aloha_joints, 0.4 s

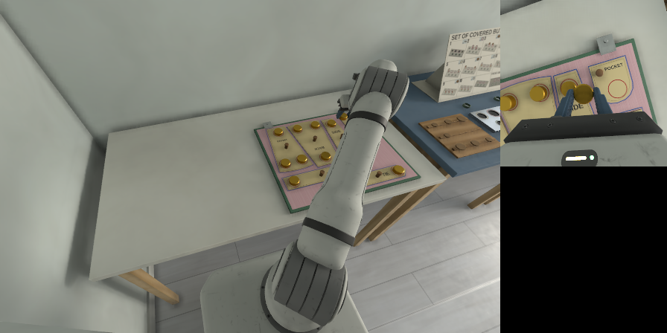R joints 43 59 60 15 45 -40, 653 -487 73, 33 -5 -94, -20 -98 -1, 37. Torso joints 493. Base. Camera -4 129 718, 60 -17 -78, -28 -96 0
[0.742, 1.036, 1.055, 0.264, 0.779, -0.704, 0.34, 0.493, 0.000, 0.000, 0.000]

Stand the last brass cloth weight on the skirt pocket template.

[0.825, 1.175, 0.800, 0.257, 0.894, -0.736, 0.30, 0.493, 0.000, 0.000, 0.000]
